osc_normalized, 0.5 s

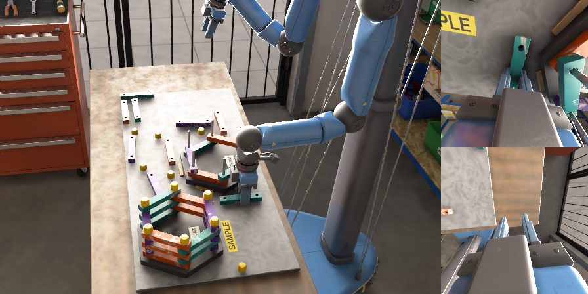R 397 -438 1114, 24 -16 -96, 15 -97 20, 32. L 402 263 906, 0 1 -100, -2 -100 -1, 21. Base. Camera 743 1385 2020, -18 -76 -62, -98 19 4

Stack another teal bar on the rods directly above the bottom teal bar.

[0.000, 0.000, 0.000, 0.000, 0.000, 0.000, 0.32, 0.008, -0.025, 0.301, 0.000, -0.001, 0.014, 1.00, 0.000, 0.000, 0.000]
